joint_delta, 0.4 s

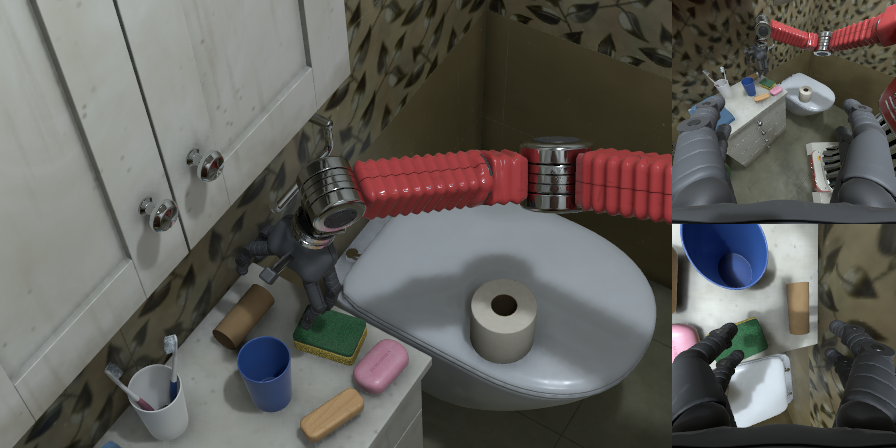R joints 51 46 -22 86 42 -93 57, 641 -479 326, 34 -13 -93, 62 -71 33, 102, tips 18 -59 146, 18 59 147, -18 59 147, -18 -59 147. L joints 61 36 -18 114 -73 85 -117, 472 88 605, 0 -90 -43, -100 2 -5, 126, tips 18 74 147, 18 -74 147, -18 -74 147, -18 74 147. Torso joints 288. Camera 638 432 1614, -6 -61 -79, -98 18 -7

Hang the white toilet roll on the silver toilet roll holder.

R231584658719552633623524t500488500i500512500m500512500r500489500 L500500500501500500501500
